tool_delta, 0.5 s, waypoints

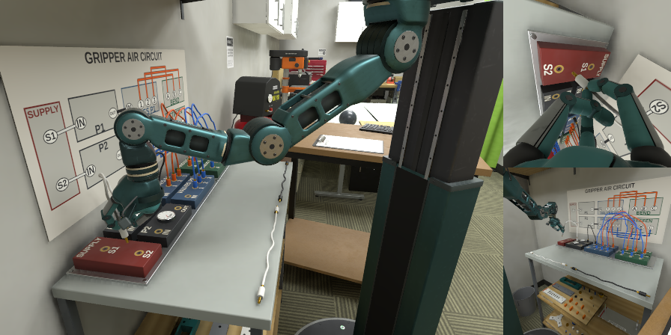R -286 360 574, -52 82 24, -73 -57 37, 16, tips 0 29 104, 9 5 150, -9 5 150. Base. Camera 1350, 0 36 93, 100 0 0

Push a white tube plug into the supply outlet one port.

R494538548468534471499t500500500i482490487m517490488 B500500500
